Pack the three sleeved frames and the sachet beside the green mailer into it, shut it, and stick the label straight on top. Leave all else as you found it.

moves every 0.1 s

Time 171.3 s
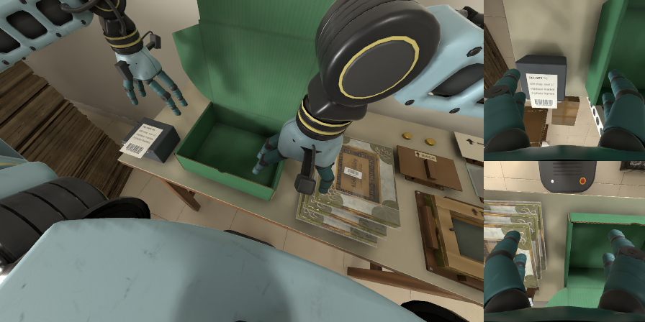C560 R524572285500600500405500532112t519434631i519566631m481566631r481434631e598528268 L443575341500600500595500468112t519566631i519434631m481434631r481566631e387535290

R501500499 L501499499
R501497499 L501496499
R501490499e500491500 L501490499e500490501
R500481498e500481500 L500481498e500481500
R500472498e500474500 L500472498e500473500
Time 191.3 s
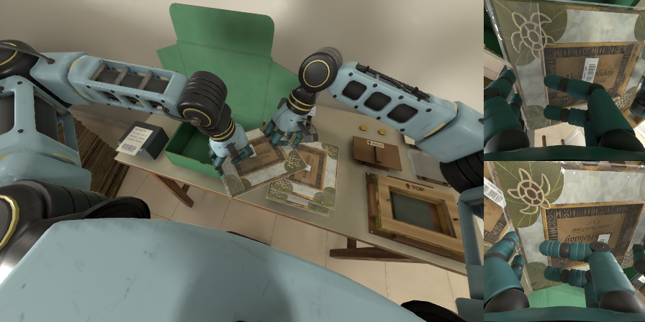C560 R523598319475596491409474468032t519434629i519483603m481483603r481434629e595551274 L496598310526596509591473533036t519484615i519432627m481432627r481483603e409542313

R461499505500522502500 L459499528500523500500
R461499508500522502500 L461499531501522499500
R461499510500522501500 L463499534501522499500
R461499513500523501500 L465499536501522500500
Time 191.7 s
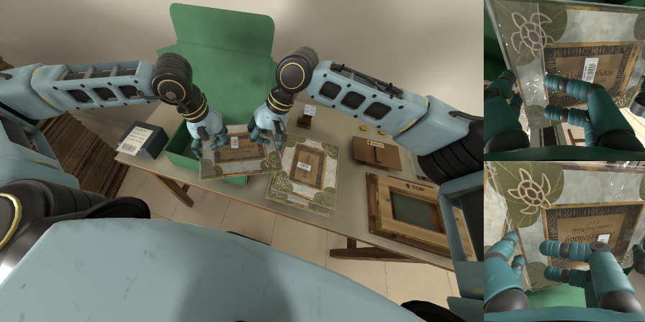C560 R510598323474596497404474492032t519434629i519483603m481483603r481434629e587551278 L482598321527596502596472508036t519484615i519432627m481432627r481483603e394545301

R461499515501523501500e469495513 L466499538501522500500
R461499518501523502500e466494513 L468498540501523500500
R462498520501522502500 L470498542500522499500
R464499521501521501500 L473499541500521499500
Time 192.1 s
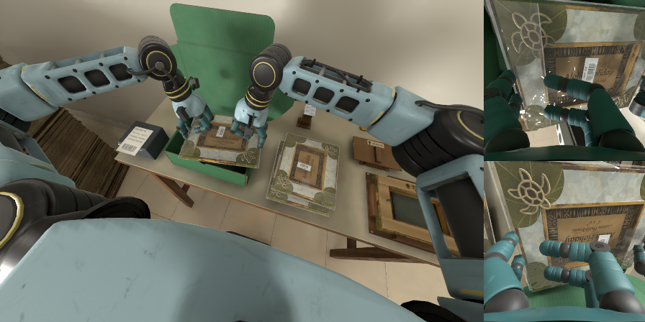C560 R498598330474596504405474518032t519434629i519483603m481483603r481434629e577549283 L471598335527596494595473483036t519484615i519432627m481432627r481483603e391546297

R467498520501519501500 L478499538500519499500e507498508
R477498514501513501500 L486499525501513500500
hold
hold
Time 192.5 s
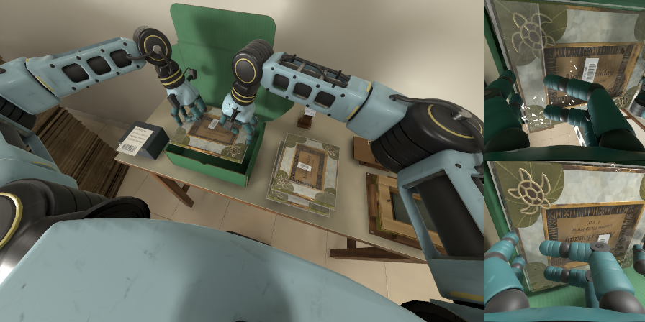C560 R492598335475597508409474531032t519434629i519483603m481483603r481434629e568549284 L465598344526596491591473469036t519484615i519432627m481432627r481483603e393546299

hold
hold
R498511499 L504511497
R499524498501500501500 L505523497
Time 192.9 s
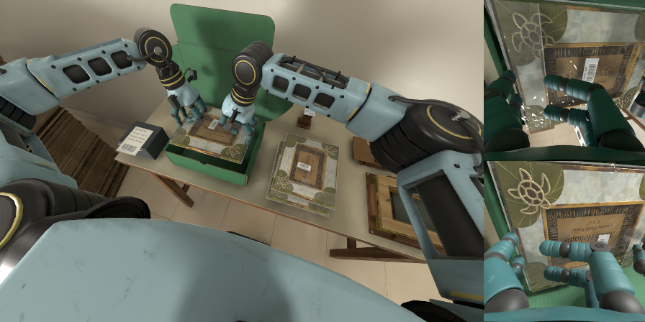C560 R492600335475596508409474531032t519434629i519483603m481483603r481434629e568549285 L465600344526596491591473469036t519484615i519432627m481432627r481483603e393546299

R500535498 L506534497
R500538498 L505538497
R499539499 L504539497
R498538499 L503539497
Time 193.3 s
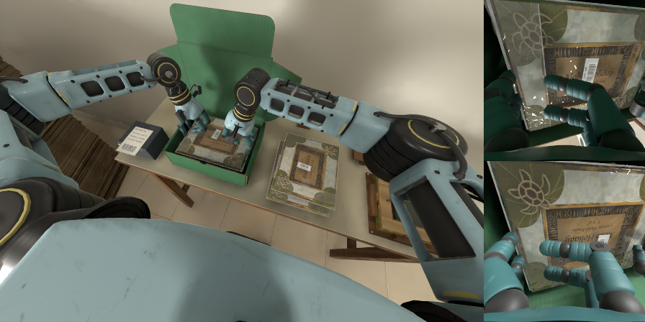C560 R493613335475596509409473531032t519434629i519483603m481483603r481434629e568555284 L466613344525596491591473469036t519484615i519432627m481432627r481483603e393549300

R497536499e494516499 L503536497
R497532499e494513499 L503532497e505506505
R498525499 L504525497
R498518499500500500500 L503518497500500500500
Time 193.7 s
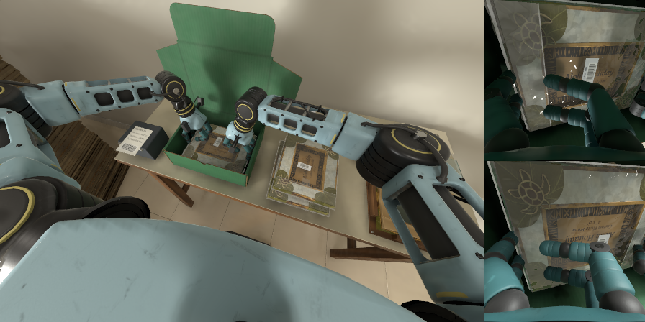C560 R493624335475596508409473531032t519434629i519483603m481483603r481434629e567560284 L466624344525596491591473469036t519484615i519432627m481432627r481483603e394551301

R500512498499500495500 L501512498502500505500
R501509497497500489500 L497509499504500511500
R503508497495500485500 L494508500506500516500
R504507497495500484500 L493507501506500516500
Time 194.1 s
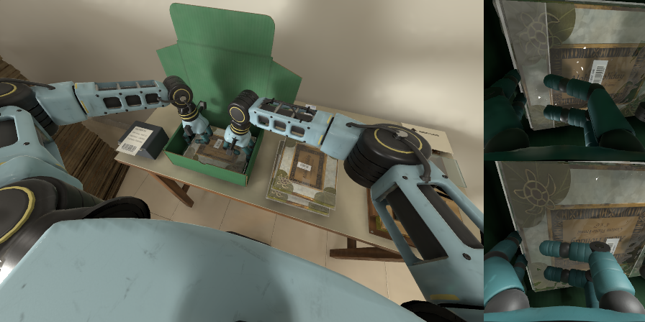C560 R493628334487599504406486532027t519440631i519483603m481483603r481440630e561561284 L464628344513599496594486468029t519484615i519439630m481439630r481483603e396552303

R504504498497500488500 L494505501504500512500
hold
hold
hold
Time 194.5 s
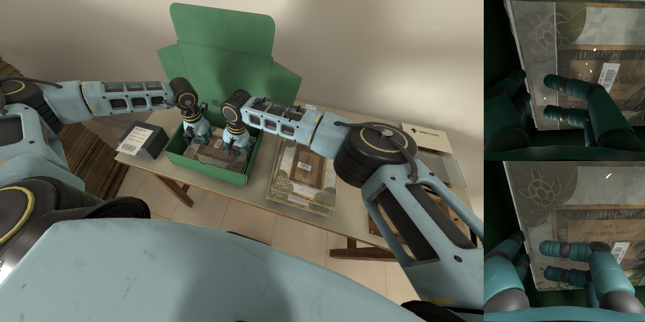C560 R494629334495600502405495532024t519442631i519483603m481483603r481442631e556560285 L463629345505600498595494468026t519484615i519442631m481442631r481483603e398552305

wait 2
L501499499
R502499499 L502499499
L503499499
hold
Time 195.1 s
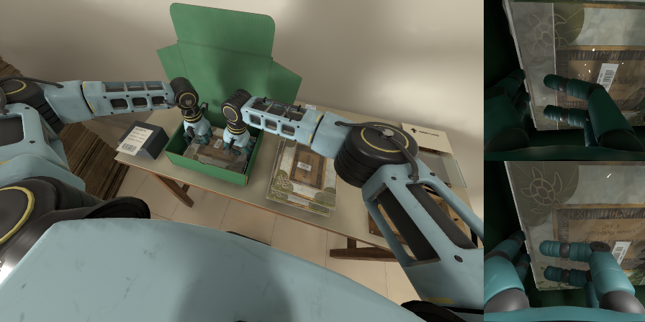C560 R495629334495600502405495532024t519442631i519483603m481483603r481442631e556560285 L463629345505600498595494468026t519484615i519442631m481442631r481483603e399552305

R502500498
hold
hold
hold
R500482499 L501482499
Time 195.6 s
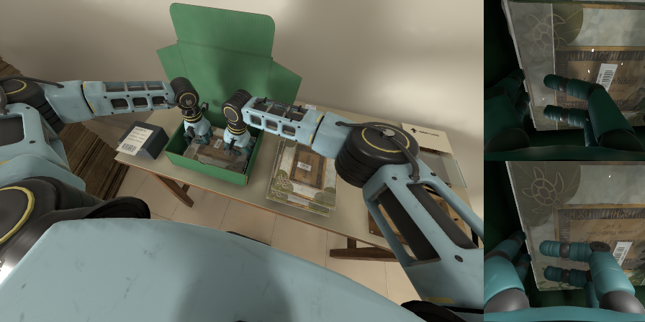C560 R495629334495600502405495532024t519442631i519483603m481483603r481442631e556560285 L463629345505600498595494468026t519484615i519442631m481442631r481483603e399552306

R500465499 L501465499
R500450499 L501450499
R501446498e504474502 L501446498
R503445497499499500500e503472502 L502445495500499500500
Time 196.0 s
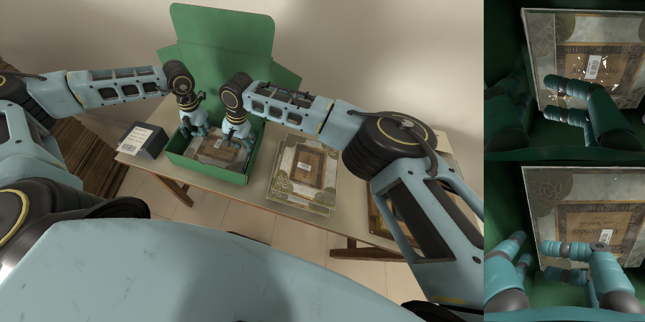C560 R495617334495600502405494532024t519442631i519483603m481483603r481442631e558554285 L463617345505600499595494468026t519484615i519442631m481442631r481483603e397548304

R507448494499497500500e508473501 L505447490500497500500e499491498
R517461487500490500500 L512461476500490500500e498490497
R527476480500483501500 L520476462499484500500e498491498
R535489476500479501500 L527489452499479499500
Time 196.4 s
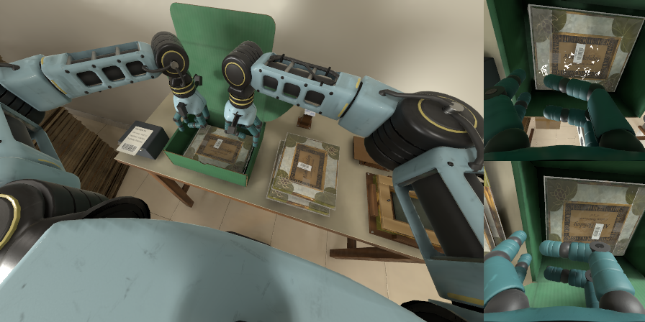C560 R498601331495600502404494526024t519442631i519483603m481483603r481442631e566546285 L466601340506600500596494474026t519484615i519442631m481442631r481483603e396544302

R538496476500477501500 L531496449499477499500
R538499480500477501500 L533499451499476499500
R538501484499476501500 L534501455499477499500
R538502488499476501500 L537501459499477498500
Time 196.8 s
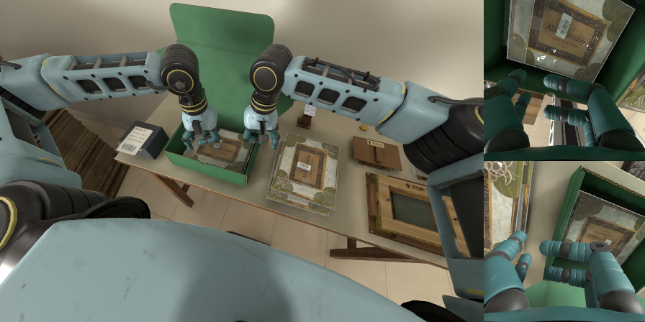C560 R512599324492600501400492496024t519442631i519483603m481483603r481442631e580546282 L477599322507600501600493504026t519484615i519442631m481442631r481483603e398543305

R539502491499476501500 L539502461499477498500
R538502494499477501500 L542502463499476498500e537493526
R538502496499477501500 L543502466500476498500e543490526
R537502498499477501500e523501487 L545502469500477498500
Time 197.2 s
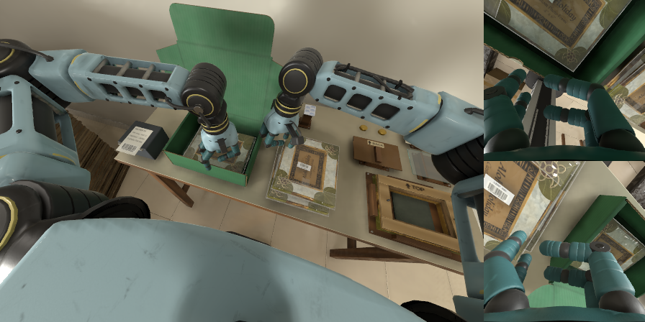C560 R525600321491600498406491468024t519442631i519483603m481483603r481442631e591548277 L490600310508600503594491532026t519484615i519442631m481442631r481483603e410541314

R537503500499477501500 L546502471500477498500
R537503502499477500500 L549502474500477498500
R536504504499477500500 L550503477500477498500
R536503507499477500500 L552504480501477499500
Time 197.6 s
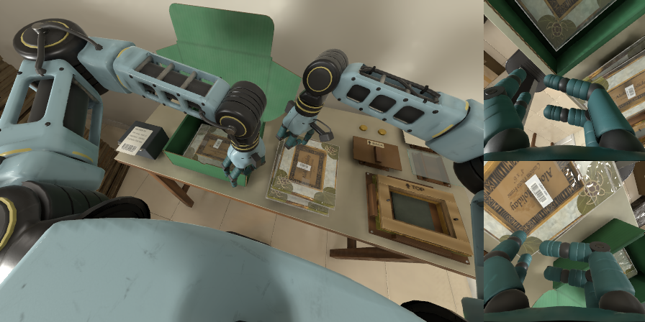C560 R537601322491599494418489444024t519442631i519483603m481483603r481442631e597549272 L506601301508599506582490556026t519484615i519442631m481442631r481483603e430538321

R535504509499477501500 L554505483501477499500
R535505511499477501500 L556505486501477498500
R535505512500477501500 L557506489501477498500
R535506514500477500500 L559506492501477498500
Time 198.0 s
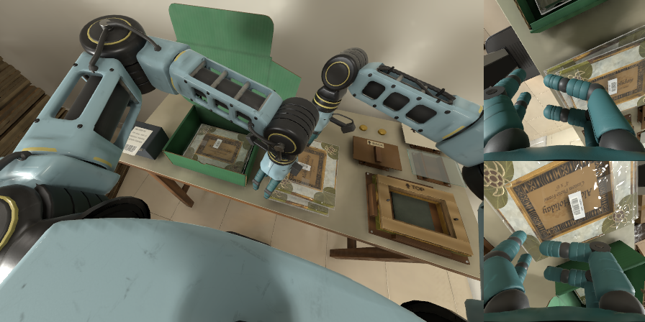C560 R549603326492599490437487424024t519442631i519483603m481483603r481442631e600550270 L525603296506599509563489577026t519484615i519442631m481442631r481483603e452538322

R534506515500477500500 L559506495501477498500
R532506514499478500500 L557506497501478498500
R527505512499480500500 L551505498502480498500
R517503507500487500500 L534504498501487498500
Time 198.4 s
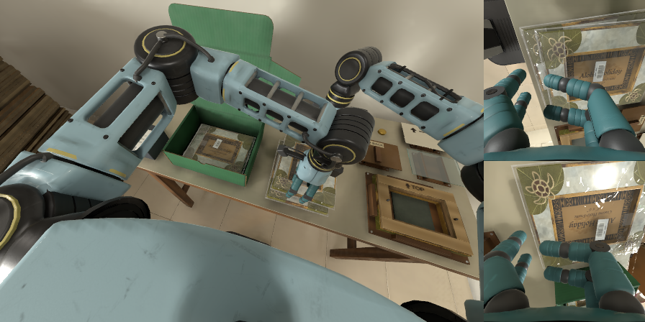C560 R561605331494599487459485410024t519442631i519483603m481483603r481442631e600551270 L544605294504599512541487590026t519484615i519442631m481442631r481483603e472540317

R507501503 L517502499
R501499500501498499500
hold
hold
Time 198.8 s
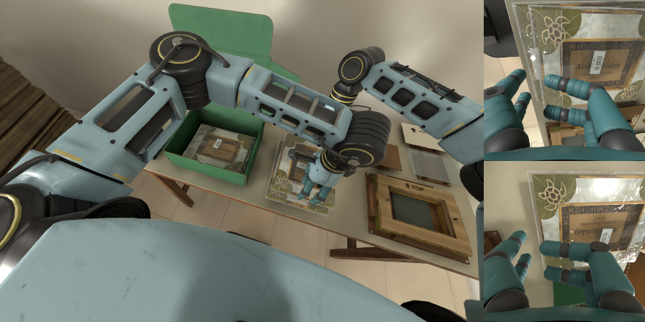C560 R563605332495599487465486408024t519442631i519483603m481483603r481442631e600551270 L549605294505599513536487592026t519484615i519442631m481442631r481483603e476541315

hold
hold
R498499500 L498500500
R497499500 L497500500
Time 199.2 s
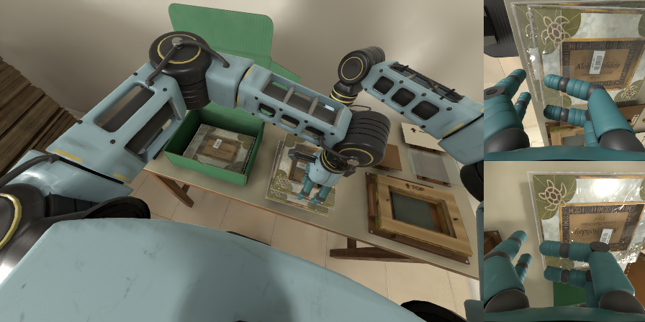C560 R563605332495599487465486408024t519442631i519483603m481483603r481442631e600551270 L549605294505599513536486592026t519484615i519442631m481442631r481483603e476541315

hold
hold
hold
hold
R498510499499500501500e498501501 L499509500502499500500
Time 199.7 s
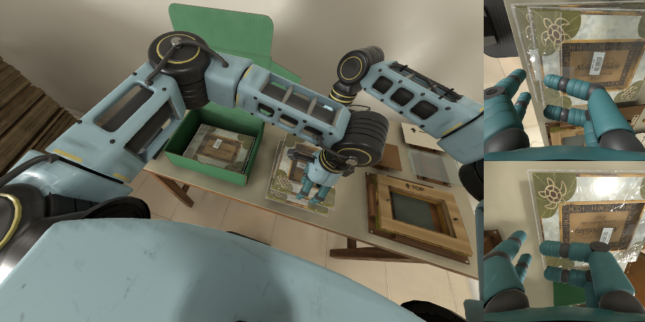C560 R563605332495599487465486408024t519442631i519483603m481483603r481442631e599551270 L548605295505599513536486592026t519484615i519442631m481442631r481483603e475541316

R498520499497499501500 L500520501503499499500
R498527498496499501500 L500526501504499499500
R499526498 L500525501503499498500
R498519497498500501500 L500519502503500499500
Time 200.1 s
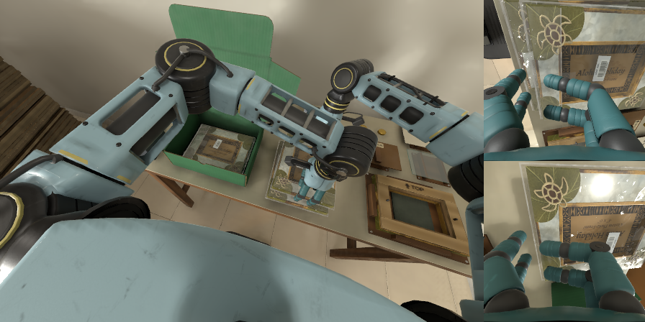C560 R562612331494598484466482408024t519442631i519483603m481483603r481442631e598554271 L549612295505599516535483592026t519484615i519442631m481442631r481483603e477543315

R497512495498500501500 L500512503503500498500
R496505491496500502500 L502505507504500498500
R495500488495500502500 L503500510506500498500
R495497487494500502500 L504497512506500498500
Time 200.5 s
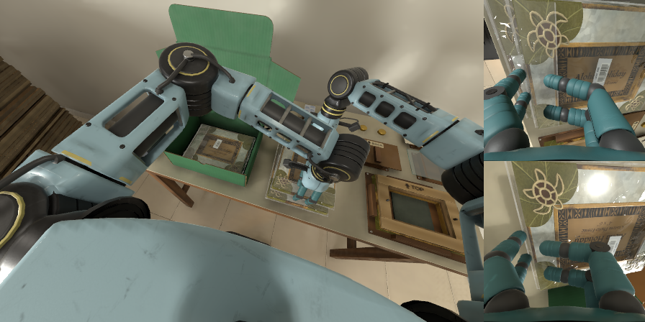C560 R562617329492598479466478409024t519442631i519483603m481483603r481442631e598556271 L550616297508598521534478591026t519484615i519442631m481442631r481483603e477544315

R495496487494500502500 L503496511506500498500
R495494490 L502494509
R496491493 L501491506
R497483496 L500483504
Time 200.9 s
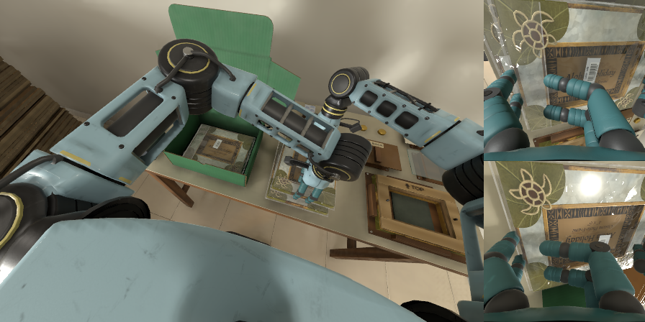C560 R561615326490596475466473410032t519435629i519483603m481483603r481435629e598556271 L551615300509596525534474590035t519484615i519433628m481433628r481483603e477543315

R498476496 L500475503
R498470496 L499469503
R497469496 L500468503
R497468497e499484502 L500468502
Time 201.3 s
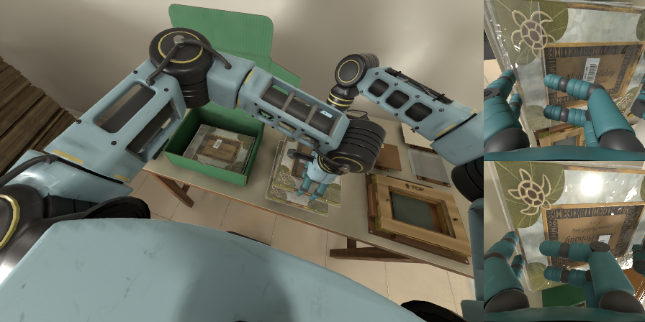C560 R561606326490596475466473410032t519434629i519483603m481483603r481434629e599553271 L551606300509596525534474590036t519484615i519432628m481432627r481483603e476539315

R498470497 L500469502
R498478497 L499478502
hold
hold
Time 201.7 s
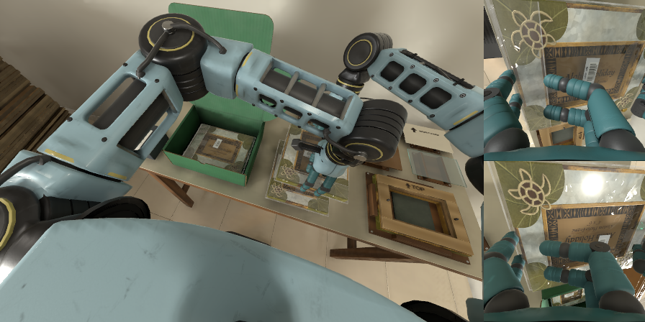C560 R561598326490596475466473410032t519434629i519483603m481483603r481434629e599548271 L551598300509596525534474590036t519484615i519432627m481432627r481483603e475535315

L500498503
hold
R496500496499501500500 L497498502501501499500
R487499493499507500500 L482499501501507499500
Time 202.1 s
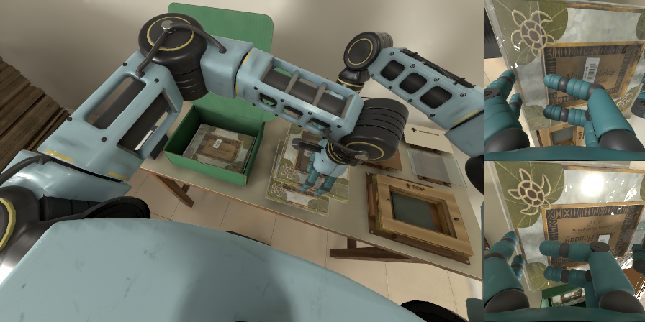C560 R561597326490596475466473410032t519434629i519483603m481483603r481434629e599548271 L551598300509596525534474590036t519484615i519432627m481432627r481483603e475535315

R475499489499514500500 L464499500501514499500
R465499486499520500500 L449499501501519500500
R459500484499523500500 L442499501501522500500e440495516
R458499484499524501500 L442499503501523500500e436496512
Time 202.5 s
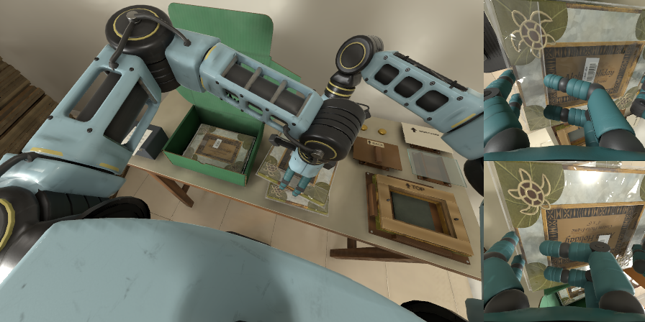C560 R551598323486596477449473418032t519434629i519483603m481483603r481434628e599549271 L536598300515596523551473582036t519484615i519432627m481431627r481483603e460534320

R458499485499524501500 L443499504500524500500
R459499487499524501500 L445499507500524500500
R459500489499524501500 L446499510500524500500
R459500491500524501500 L447499513501524500500
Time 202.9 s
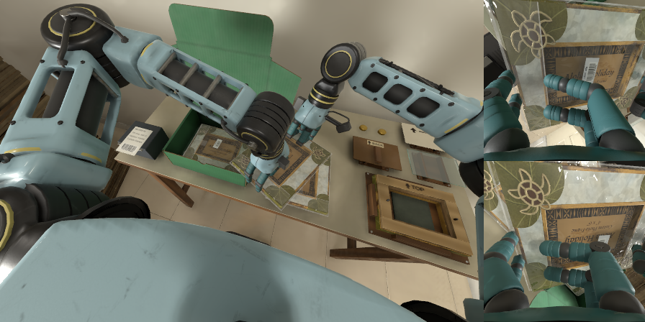C560 R538598320480596482428473436032t519434629i519483603m481483603r481434628e598550271 L517598302521596518572473564037t519484615i519431627m481431627r481483603e436535322

R458500493500524501500 L449499516501524500500
R459499495500524501500e488498509 L451499518501524500500
R459499497499524502500e485497510 L453499521500524500500e434512469
R459499500500525502500 L455499525500524500500e440511465
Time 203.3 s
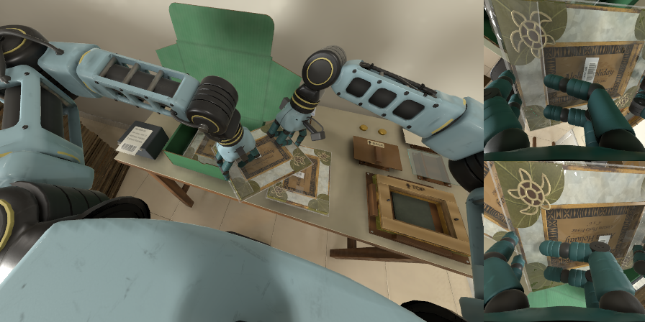C560 R525598319476597489413474459032t519434629i519483603m481483603r481434628e595549274 L500597307525596511587473541037t519484615i519431627m481431627r481483603e411539314

R459499503500525502500 L457499528501524500500
R460499506500524501500 L459499531501524500500
R460499509500524502500 L461499534501524500500
R460499512500524502500 L462499537501524500500
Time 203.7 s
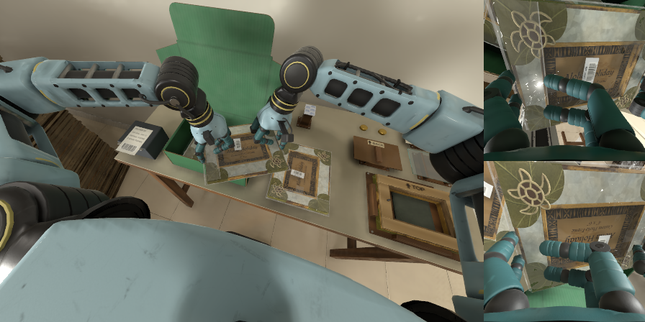C560 R513598322474596496405474485033t519434629i519483603m481483603r481434628e588548278 L485597318527596504595473514037t519484615i519431627m481431627r481483603e395543302

R460499515501524502500 L464499540500524499500
R461498518501524501500e467494512 L466499542500524499500
R461498521501524501500e464493511 L469499544500524499500
R463498522501524501500 L472499544501523500500
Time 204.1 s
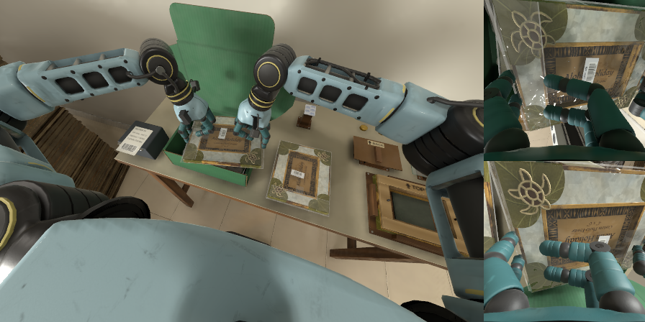C560 R500598329474597503404474513032t519434629i519483603m481483603r481434628e577546283 L472598332527596496595472487037t519484615i519431627m481431627r481483603e391545297

R466499522501521502500 L476499541501521500500e507499509
R476498515501515502500 L485498528501514500500e507495508
Le504496505
hold
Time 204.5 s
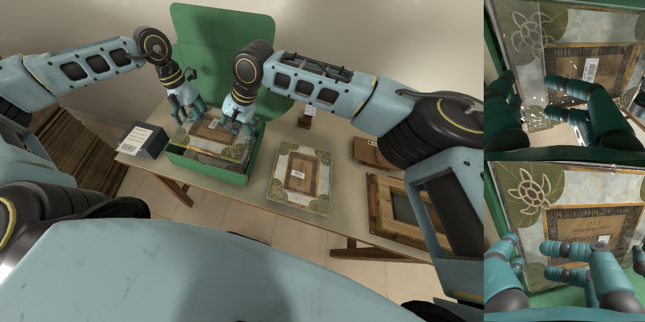C560 R492598334475596508409474531032t519434629i519483603m481483603r481434628e568545284 L465598344526596491591473470037t519484615i519432627m481431627r481483603e393544299

hold
hold
R499512499 L504512497
R500525498 L506526497
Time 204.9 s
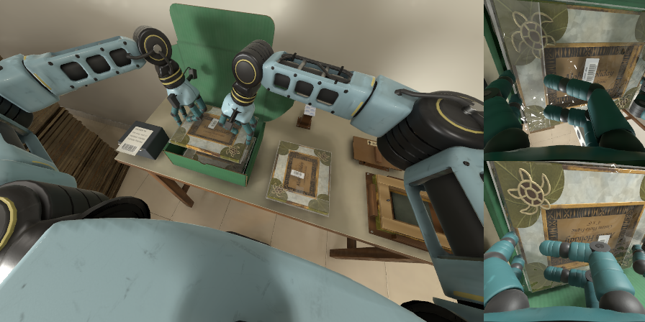C560 R492599335474596509409473531032t519434629i519483603m481483603r481434628e568546285 L465599344525596491591473469036t519484615i519432627m481431627r481483603e393545299

R501537498 L506537496
R500540499 L505540496
R499539499 L504539497
R498536499 L503536497
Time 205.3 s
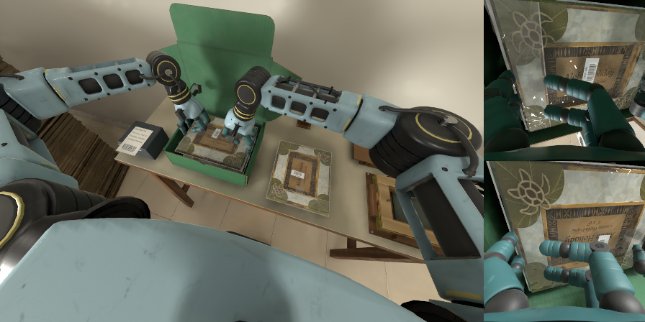C560 R493612334474596508409473531032t519434629i519483603m481483603r481434628e568553284 L466612344525596491591473469036t519484615i519432627m481431627r481483603e393548300

R498528499 L503528497
R498520499501500499500 L503520497
R499513498499500495500 L500513498502501505500
R501509498497500489500 L497509499504501511500
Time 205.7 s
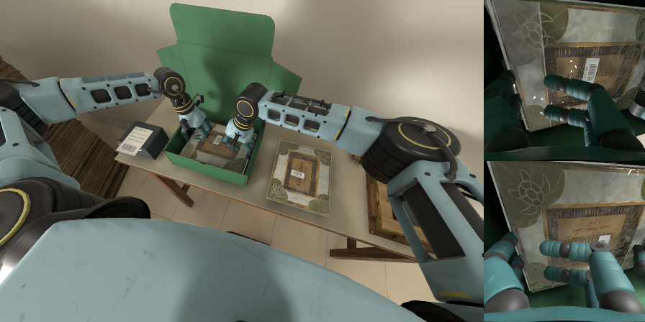C560 R493621334476597508408475531032t519435629i519483603m481483603r481434629e567557284 L466620344524597492592474469036t519484615i519432628m481432628r481483603e394550301

R503508497495500485500 L493508500506500516500
R505507497495500483500 L492507501506500516500
R504504498497500488500 L495505501504500512500
hold
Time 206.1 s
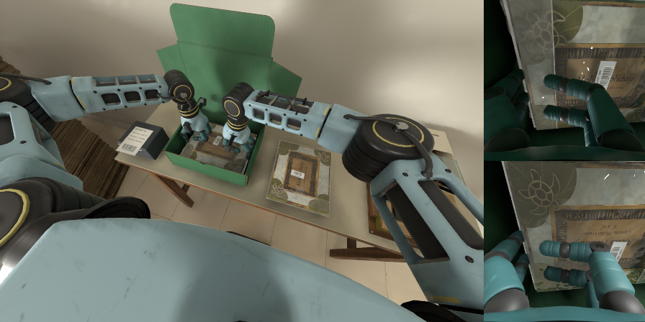C560 R494624334493600502406493532025t519442631i519483603m481483603r481442631e557556285 L463623344507600498594492467027t519484615i519441631m481441631r481483603e397550304

R502500499500500498500
L500499499
hold
hold
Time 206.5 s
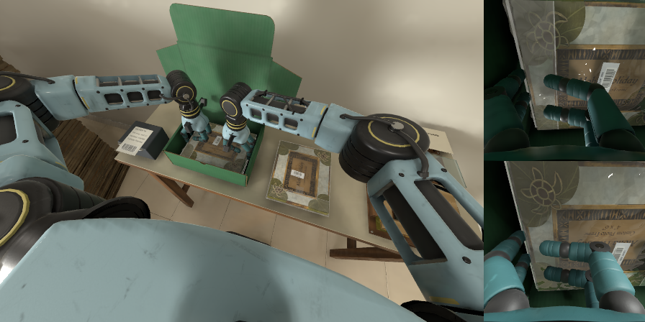C560 R494624334495600502405495532024t519442631i519483603m481483603r481442631e556556285 L463624345505600498594494467026t519484615i519442631m481442631r481483603e398550305

R500499499
L501499498
hold
L501498498
hold
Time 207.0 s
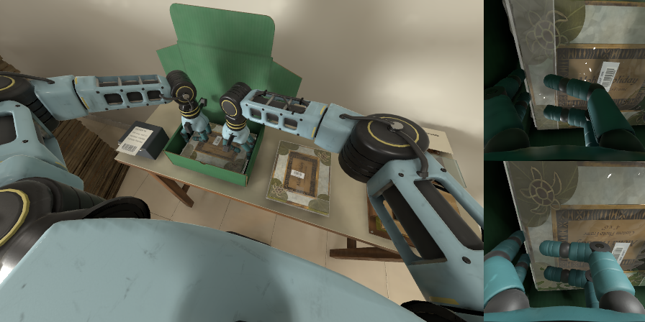C560 R494624334495600502405495532024t519442631i519483603m481483603r481442631e556556285 L463624344505600498594494467026t519484615i519442631m481442631r481483603e398550305

hold
L501499499
hold
R501490498e498493502 L501491499e499495501
R501475498e501485502 L501475499e498492499
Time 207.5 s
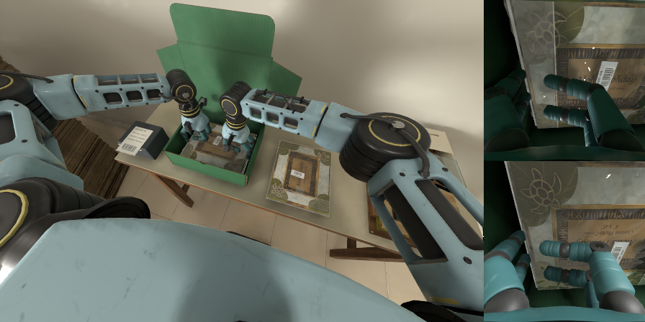C560 R494622334495600502405495532024t519442631i519483603m481483603r481442631e556555285 L463622344505600498594494467026t519484615i519442631m481442631r481483603e398549305

R501459498e502478501 L501459499e498487496
R501450498e502476501 L501450498e498492498
R505449496500498500500 L503450492500497500500e496487495
R512455491500493500500 L508455482500493500500
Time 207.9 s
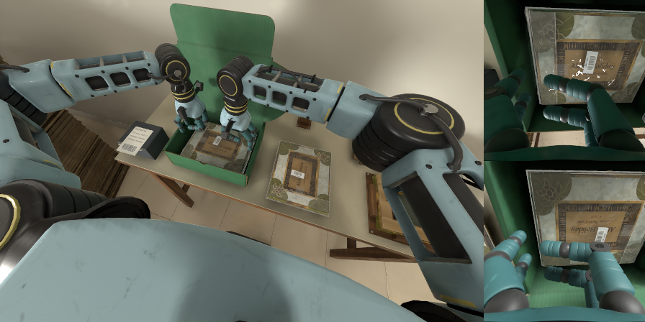C560 R495608333495600502405495532024t519442631i519483603m481483603r481442631e558547286 L463608344505600498595494468026t519484615i519442631m481442631r481483603e396546303

R521467485500487501500 L515466470500487500500
R528481479500482501500 L521481459499482500500
R533492478499479501500 L526492453499479499500
R534499479499477501500 L528499452499478499500
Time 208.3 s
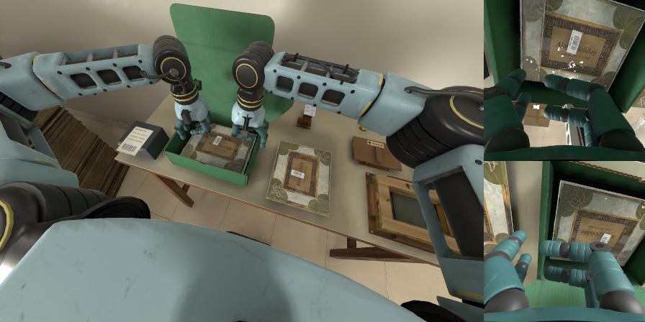C560 R504599327493600502401493511024t519442631i519483603m481483603r481442631e570543284 L470599331506600500599494490026t519484615i519442631m481442631r481483603e395543302

R534501483499477501500 L530501455499477498500
R534502486499477501500e533502490 L532502458499477498500
R535502490499477501500e529501490 L535502461499477498500
R535503493499477501500 L537503464500477499500
